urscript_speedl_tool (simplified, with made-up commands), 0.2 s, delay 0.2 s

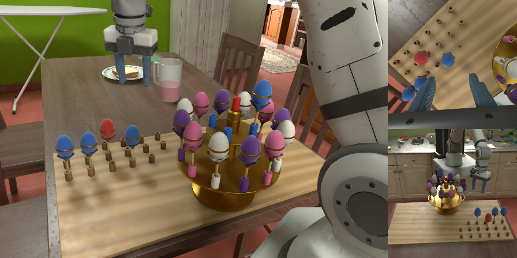R -129 250 672, 2 100 10, 98 0 -20, 52. Base. Camera 535, 3 49 87, 100 -7 0

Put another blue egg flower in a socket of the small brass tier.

speedl(in_tool([-0.019, -0.005, 0.196, 0.00, 0.00, 0.00]), a=5)
rq_move(135)
set_base([0.000, 0.000, 0.00])
